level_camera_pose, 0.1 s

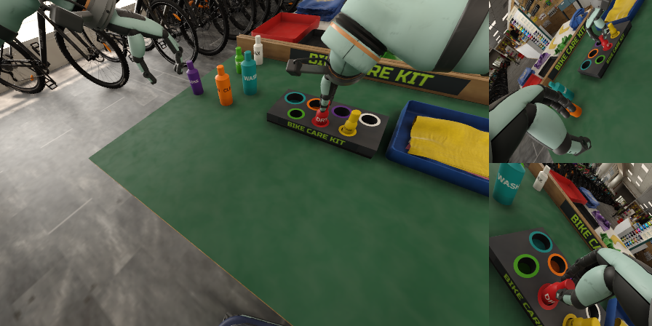R 159 274 367, -1 100 3, 38 -2 92, 11, tips 13 28 104, 19 51 105, 3 52 105. L -177 180 379, 0 100 0, -79 0 -61, 43, tips 12 -12 105, 18 -67 105, 3 -67 105. Base. Camera 356, -7 79 61, 100 9 0
R540569342499600503538498592011t500500500i500500500m500500500 L456545345500600500421500439043t500500500i500500500m500500500 B500500500

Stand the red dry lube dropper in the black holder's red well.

R540568342499600503538498592000t501500500i500499500m500499500 Lm500501500
